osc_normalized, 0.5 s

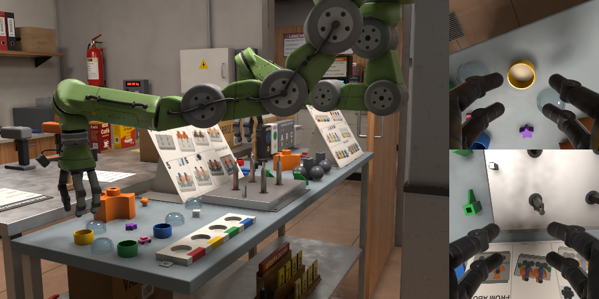R 501 -230 1041, 0 0 -100, 0 100 0, 49, tips 18 -33 147, 18 32 147, -18 32 147, -18 -32 147. L 607 434 946, -2 -1 -100, 94 -34 -1, 47, tips 18 33 147, 18 -30 146, -18 -30 146, -18 29 146. Base. Camera -225 1191 1241, 50 -86 -15, -87 -50 -2

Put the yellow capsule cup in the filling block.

[0.000, 0.001, 0.000, 0.000, 0.000, 0.000, 0.22, 0.000, 0.000, 0.000, 0.000, 0.000, 0.000, 0.000, 0.000, 0.000, 0.000, 0.000, 0.000, 0.017, 0.009, -0.096, 0.006, -0.003, 0.081, 0.22, 0.000, 0.000, 0.000, 0.000, 0.000, 0.000, 0.000, 0.000, 0.000, 0.000, 0.000, 0.000, 0.000, 0.000, 0.000]
